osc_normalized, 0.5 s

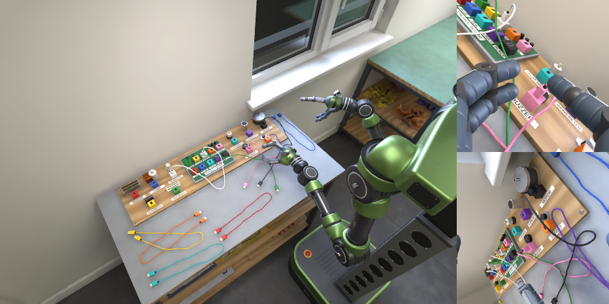R 562 -70 1025, 69 37 -62, -44 -46 -77, 126, tips 0 -75 145, 12 74 146, -12 74 146. L 549 223 918, 83 53 -16, 54 -71 45, 24, tips 0 22 146, 12 -20 147, -12 -20 147. Base. Camera -48 812 1995, 51 -33 -79, -56 -83 -2

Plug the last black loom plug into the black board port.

[0.000, 0.000, 0.000, 0.000, 0.000, 0.000, -1.00, 0.000, 0.000, 0.000, 0.000, 0.000, 0.000, 0.000, 0.000, 0.000, -0.215, 0.188, -0.075, 0.043, 0.265, 0.434, 0.62, 0.000, 0.000, 0.000, 0.000, 0.000, 0.000, 0.000, 0.000, 0.000, 0.000, 0.000, 0.000]
